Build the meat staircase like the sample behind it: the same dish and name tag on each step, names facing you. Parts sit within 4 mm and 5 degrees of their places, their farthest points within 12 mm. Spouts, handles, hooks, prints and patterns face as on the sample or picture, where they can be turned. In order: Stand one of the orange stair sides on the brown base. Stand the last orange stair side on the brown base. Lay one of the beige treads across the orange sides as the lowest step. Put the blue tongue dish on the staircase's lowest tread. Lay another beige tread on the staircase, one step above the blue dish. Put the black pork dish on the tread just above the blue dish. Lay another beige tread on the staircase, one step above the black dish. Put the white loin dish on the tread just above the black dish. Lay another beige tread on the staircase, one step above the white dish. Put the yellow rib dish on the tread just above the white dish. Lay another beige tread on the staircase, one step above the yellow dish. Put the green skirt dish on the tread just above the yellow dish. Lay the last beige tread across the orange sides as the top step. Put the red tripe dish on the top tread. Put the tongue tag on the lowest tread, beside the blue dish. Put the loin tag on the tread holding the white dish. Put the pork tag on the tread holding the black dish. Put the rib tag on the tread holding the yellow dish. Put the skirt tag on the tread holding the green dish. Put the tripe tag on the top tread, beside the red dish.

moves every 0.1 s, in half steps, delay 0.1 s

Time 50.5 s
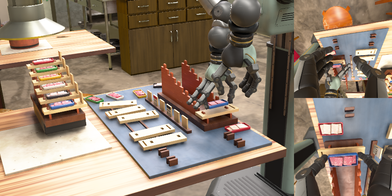C520 R561627576500600500408500460078t500451644i523604628m500546647r477604628e534510631 L561593516495597526401500483053t500536644i523466646m500466646r477466646e637517503

R500496504
R501498503e498510499
R500500500503500504500e499528493
R498504499508500506500e500546487
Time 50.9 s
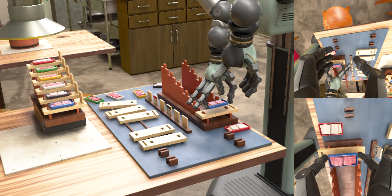C520 R560627576500600500408500460078t500451644i523604628m500546647r477604628e533510631 L561593516495597526401500483053t500536644i523466646m500466646r477466646e637517503

R497506496510500507500e499570484
R498506499510500507500e497582487
R497502505507500504500
R499498506e502518496
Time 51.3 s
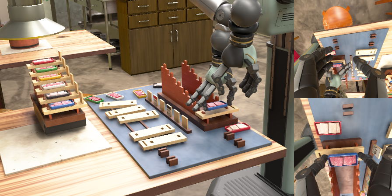C520 R560628575495600507408499460078t500451644i523604628m500546647r477604628e532524629 L561594516495597526401500483053t500536644i523466646m500466646r477466646e637517503

Re504506497
hold
hold
hold
